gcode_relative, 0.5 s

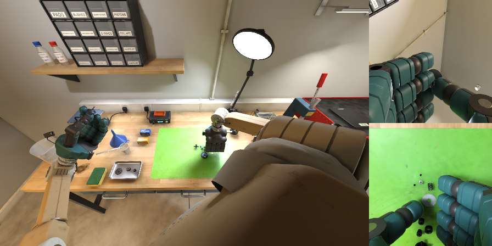R 275 -533 43, 1 -1 -100, -70 71 -1, 20, tips 0 -24 180, 43 21 184, 14 21 184, -14 21 184, -43 21 184. L 574 -64 411, -5 -74 67, -58 56 58, 0, tips 0 15 179, 43 -6 183, 14 -6 183, -14 -6 183, -43 -6 183. Camera 75 -64 731, 50 -51 -70, -72 -70 0

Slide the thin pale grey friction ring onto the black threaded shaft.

T1 G91 G1 X0.7 Y-0.6 Z-4.6 A0.0 B0.0 C0.0 S13.5
T1 M100 (thumb) 0.0 3.1 -0.1
T1 M100 (index) 0.0 -1.3 -0.1
T1 M100 (middle) 0.0 -1.3 -0.1
T1 M100 (ring) 0.0 -1.3 -0.1
T1 M100 (little) 0.0 -1.3 -0.1
